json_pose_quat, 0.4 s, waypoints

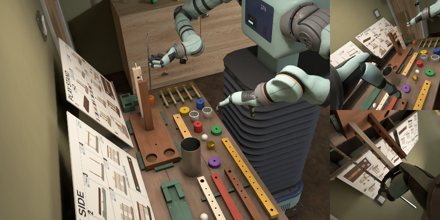R 486 -132 237, 87 -48 -3, 49 87 0, 0, tips 14 30 91, 16 44 92, 5 38 53. L 326 313 262, 2 -31 -95, -88 45 -16, 81, tips 13 10 103, 18 -89 104, 3 -90 105. Base. Camera 691 941 882, -18 -75 -64, -95 30 -9
{"right": {"position": [0.486, -0.132, 0.237], "rotation": [0.674, 0.179, 0.695, -0.176], "gripper": 0.000, "thumb": [0.014, 0.030, 0.091], "index": [0.016, 0.044, 0.092], "middle": [0.005, 0.038, 0.053]}, "left": {"position": [0.326, 0.313, 0.262], "rotation": [0.070, 0.504, -0.849, 0.139], "gripper": 0.081, "thumb": [0.013, 0.010, 0.103], "index": [0.018, -0.089, 0.104], "middle": [0.003, -0.090, 0.105]}, "base": [0.000, 0.000, 0.000]}

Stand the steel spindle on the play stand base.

{"right": {"position": [0.481, 0.015, 0.237], "rotation": [0.683, 0.152, 0.699, -0.149], "thumb": [0.015, 0.035, 0.089], "index": [0.017, 0.039, 0.089]}, "left": {"position": [0.327, 0.314, 0.261]}}
